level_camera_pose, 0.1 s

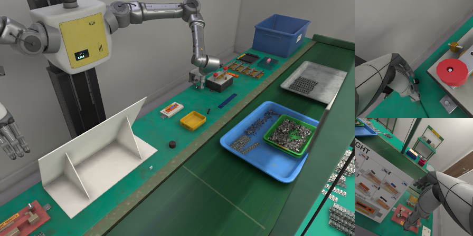R -473 502 524, 0 100 0, 76 0 -65, 104, tips 9 -10 133, 25 112 135, 7 113 135, -11 113 131. L 119 778 1280, -2 100 3, 60 4 -80, 12, tips 16 -30 122, 18 -71 124, 7 -47 80, -11 -43 72. Base. Camera 1552, 0 62 78, 100 0 0
R382626381500600500576500435104t500500500i500500500m500500500r500500500 L530695570498600503560504420012t500500500i500500500m500500500r500500500 B500500500

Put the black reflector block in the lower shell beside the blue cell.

L530696570498600503560503420013i500499500m500500499
